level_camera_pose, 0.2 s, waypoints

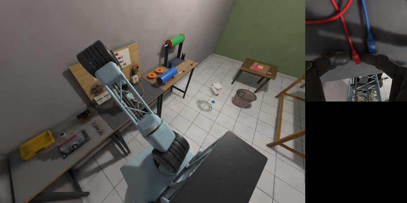R -233 821 642, 8 98 -21, 91 1 41, 24, tips 0 -25 158, 30 123 159, 0 23 160, -30 125 157. Base. Camera 830, 0 75 66, 100 0 0
R442705411508598479591501541024t500500500i500500500m500500500r500500500 B500500500

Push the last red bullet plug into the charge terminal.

R442708410507597479591502542025i500503497
